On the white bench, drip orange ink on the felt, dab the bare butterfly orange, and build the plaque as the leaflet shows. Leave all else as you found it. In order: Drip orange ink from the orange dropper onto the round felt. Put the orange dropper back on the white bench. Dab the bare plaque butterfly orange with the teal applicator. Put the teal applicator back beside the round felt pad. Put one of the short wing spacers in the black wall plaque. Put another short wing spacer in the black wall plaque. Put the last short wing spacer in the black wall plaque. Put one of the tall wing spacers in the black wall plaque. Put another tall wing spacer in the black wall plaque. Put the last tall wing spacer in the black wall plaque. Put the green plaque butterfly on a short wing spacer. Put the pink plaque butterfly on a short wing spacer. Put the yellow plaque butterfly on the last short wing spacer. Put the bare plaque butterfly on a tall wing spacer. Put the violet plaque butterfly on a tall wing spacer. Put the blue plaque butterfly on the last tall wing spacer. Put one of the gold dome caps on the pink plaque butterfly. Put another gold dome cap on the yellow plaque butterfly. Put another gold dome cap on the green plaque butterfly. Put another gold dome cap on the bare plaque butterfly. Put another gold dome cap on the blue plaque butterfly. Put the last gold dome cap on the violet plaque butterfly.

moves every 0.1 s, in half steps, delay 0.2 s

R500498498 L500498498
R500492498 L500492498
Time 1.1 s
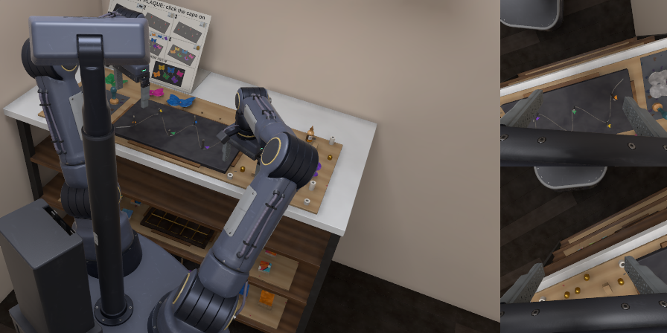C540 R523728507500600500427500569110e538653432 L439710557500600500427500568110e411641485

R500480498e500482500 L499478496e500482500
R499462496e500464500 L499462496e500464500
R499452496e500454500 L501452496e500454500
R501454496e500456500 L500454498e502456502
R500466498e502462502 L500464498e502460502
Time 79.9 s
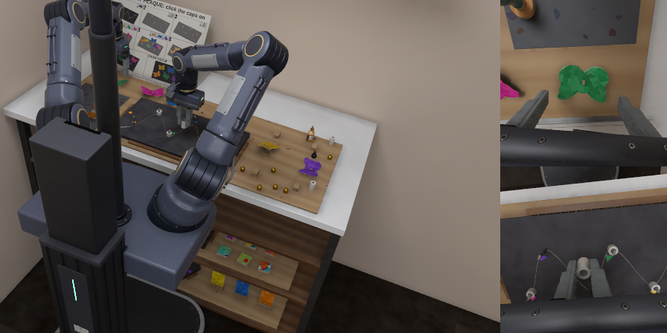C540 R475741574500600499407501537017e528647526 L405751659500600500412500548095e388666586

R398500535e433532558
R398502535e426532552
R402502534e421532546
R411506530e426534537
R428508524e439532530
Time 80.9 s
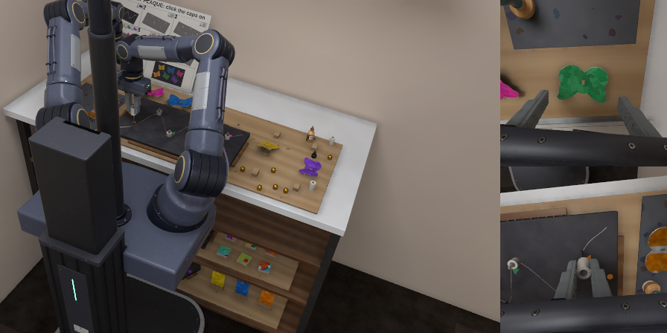C540 R434745588500600500407500537017e496660548 L405751659500600500412500548095e388666586

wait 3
R503498497
hold
R504498499
hold
hold
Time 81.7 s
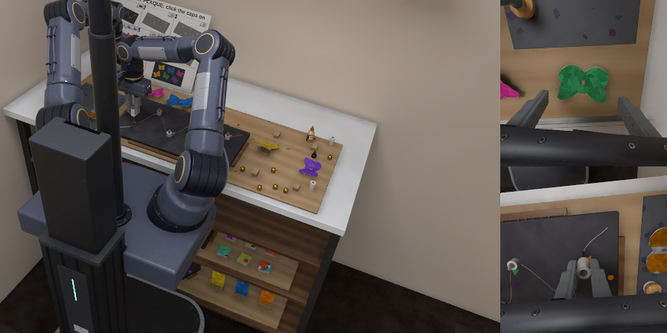C540 R434745588500600500407500537017e496660548 L405751659500600500412500548095e388666586

R500500496
R500504496
R501508497
R501508497
R501506497
R501504497
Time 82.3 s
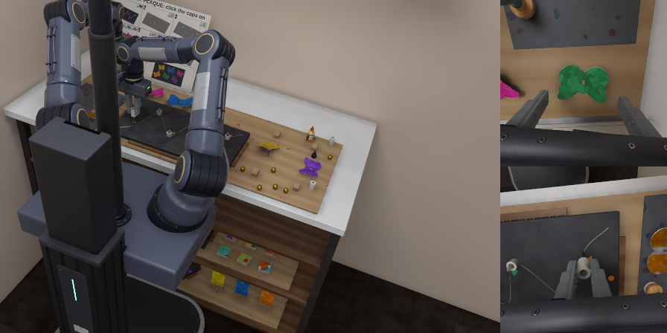C540 R434746588500600500407500537017e496661548 L405751659500600500412500548095e388666586

R501506497
R501506497
R501508497
R501508497
R501508497
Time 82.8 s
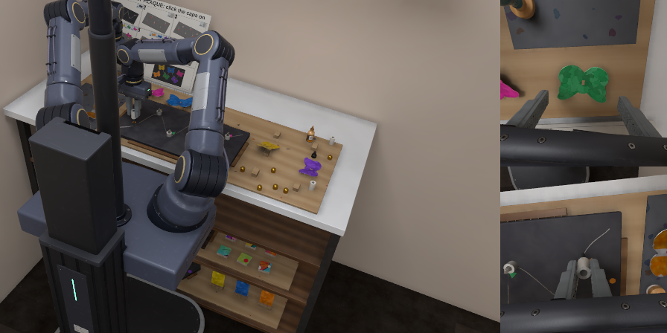C540 R434748588500600500407500537017e496661548 L405751659500600500412500548095e388666586

R501508497
R501510497
R501510497
R501508497
R501508497
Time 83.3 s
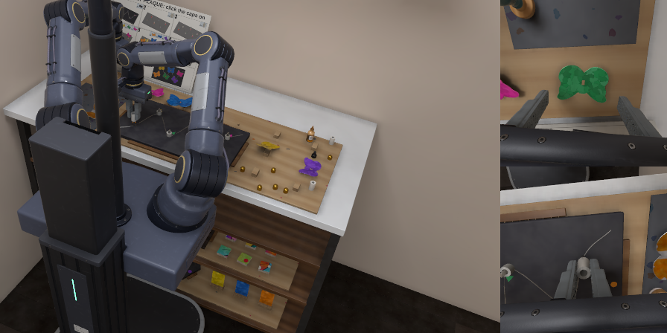C540 R434751588500600500407500537017e496662549 L405751659500600500412500548095e388666586

R501510497
R501510497
R501510497
R501508497
R501508497500500500513
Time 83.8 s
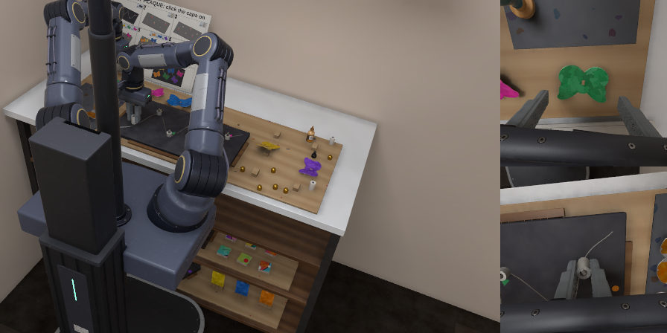C540 R434754588500600500407500537017e495663550 L405751659500600500412500548095e388666586

hold
R499502498
hold
R501500497
hold
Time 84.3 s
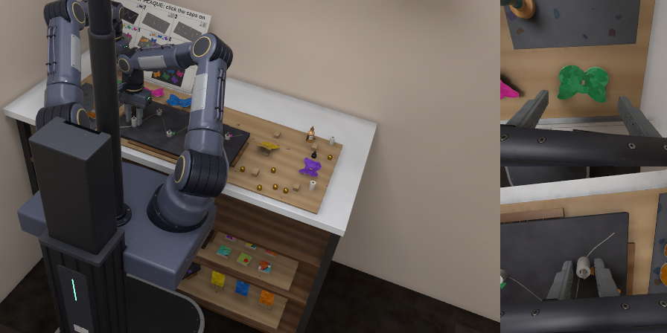C540 R434756588500600500407500537030e495664550 L405751659500600500412500548095e388666586

hold
R501474497
R507452495
R531444486
R561452474e557466471
R587460464e579462461
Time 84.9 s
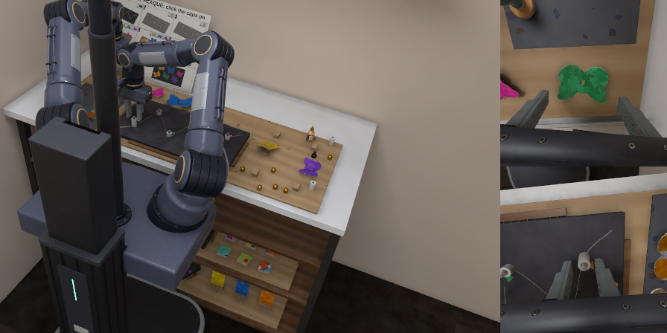C540 R435750587500600500407500537030e496662549 L405751659500600500412500548095e388666586

R602470458e584462452
R607480456e582464447
R609486455e580466441
R607490454e574472437
R609492454e569474430
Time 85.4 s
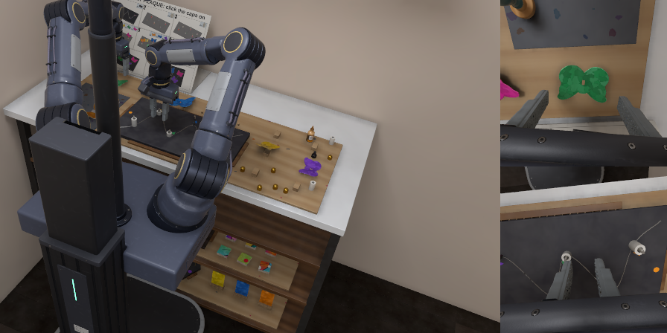C540 R459742579500600500407500537030e515651538 L405751659500600500412500548095e388666586

R609494455e564478426
R609494455e557480424
R607496456e549482423
R609496455e542482419
R607500456e534484420
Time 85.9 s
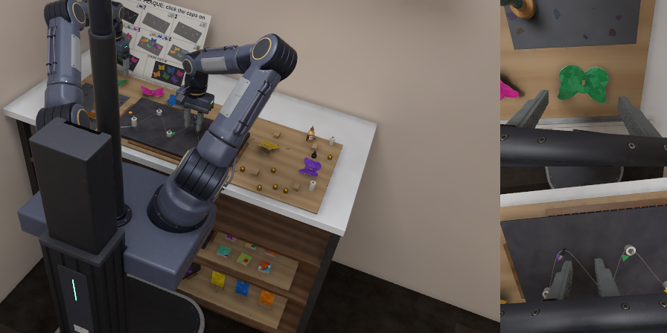C540 R488740568500600500407500537030e533644519 L405751659500600500412500548095e388667586

R607500456e525486422
R609500455
R609502454
R609502455
R609504455
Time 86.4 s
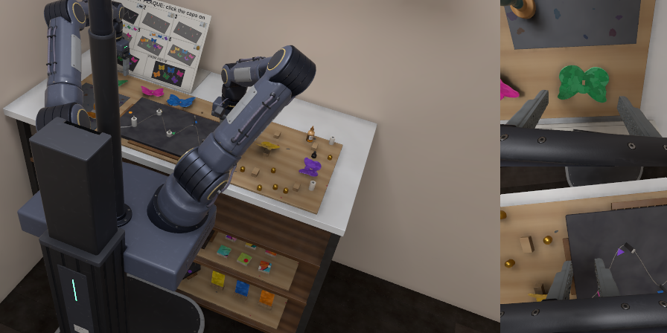C540 R516740557500600500407500537030e541640497 L405751659500600500412500548095e388667586

R607504456
R607506456
R607506456
R607508456
R606508457e517510478
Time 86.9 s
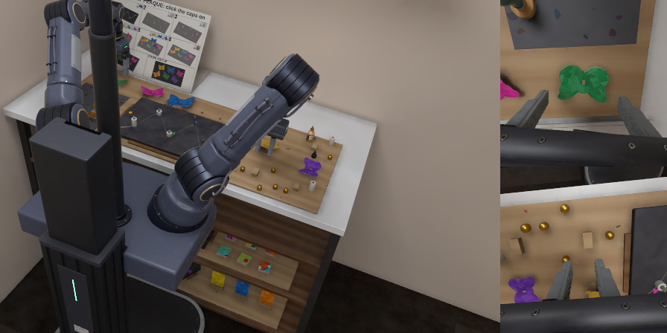C540 R545742546500600500407500537030e541638483 L405751659500600500412500548095e388667586

R607510456
R604514458502500499500
R596518461
R578520468
R553520477
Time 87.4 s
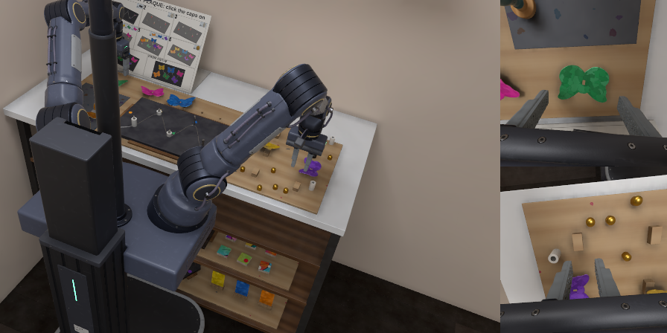C540 R573745535499600500407499537030e545640478 L405751659500600500412500548095e388667586

R527512487
R509504495
hold
hold
hold
hold
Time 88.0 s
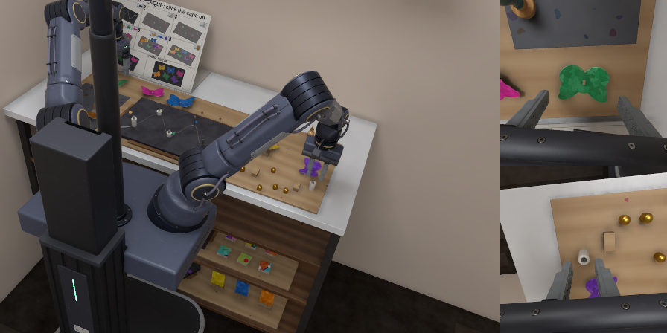C540 R583749532500600500407500537030e549644477 L405751659500600500412500548095e388667586

R496498500
hold
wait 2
R497514499
R497530499
R497542499
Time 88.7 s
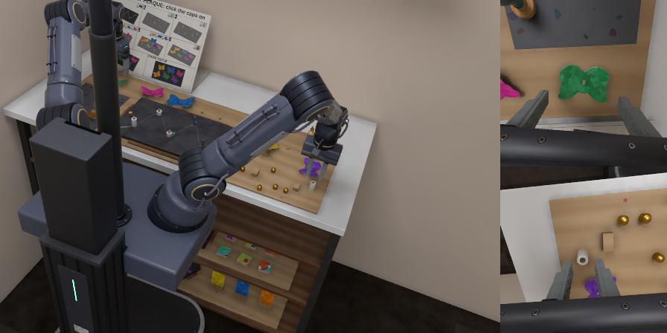C540 R583749532500600500407500537030e549643477 L405750659500600500412500548095e388667586

R499542498
R499536498
R499524498
R497510499
hold
